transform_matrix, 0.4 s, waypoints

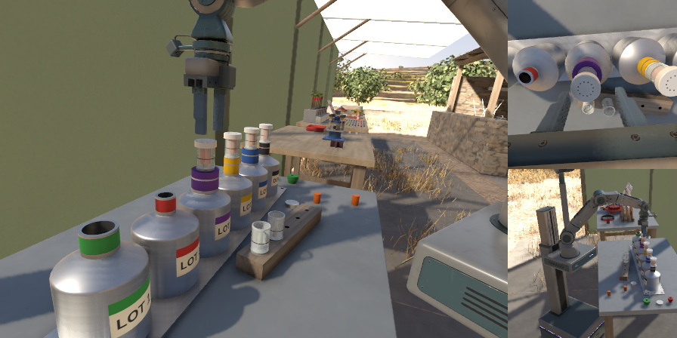R 512 388 266, 0 0 -100, 58 -81 0, 58. Base. Camera 17 622 338, 79 -55 -27, -56 -83 6
matrix: 0.811 0.585 0.004 0.512 0.585 -0.811 0.002 0.388 0.004 0.000 -1.000 0.266; gripper: 0.058
base: 0.000 0.000 0.000

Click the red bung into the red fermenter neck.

matrix: 0.811 0.584 0.001 0.559 0.584 -0.811 -0.004 0.250 -0.001 0.004 -1.000 0.299
